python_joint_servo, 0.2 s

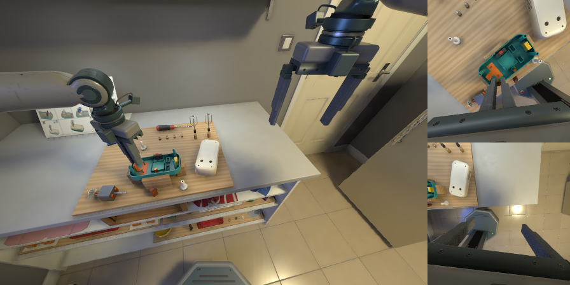R joints 126 47 -92 118 -57 100 -107, 451 -224 1194, 0 0 -100, 0 -100 0, 128. L joints 115 57 -107 129 103 -85 49, 461 277 1014, 0 0 -100, -35 -94 0, 12. Torso joints 677. Base. Camera 137 1 1407, 73 0 -69, 0 -100 0
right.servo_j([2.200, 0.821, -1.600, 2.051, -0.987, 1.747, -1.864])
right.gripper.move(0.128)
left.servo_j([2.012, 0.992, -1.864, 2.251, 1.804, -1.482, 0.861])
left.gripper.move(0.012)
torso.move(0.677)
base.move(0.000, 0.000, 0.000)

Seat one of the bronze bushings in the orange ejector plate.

left.servo_j([2.006, 0.993, -1.881, 2.255, 1.788, -1.467, 0.862])
left.gripper.move(0.000)
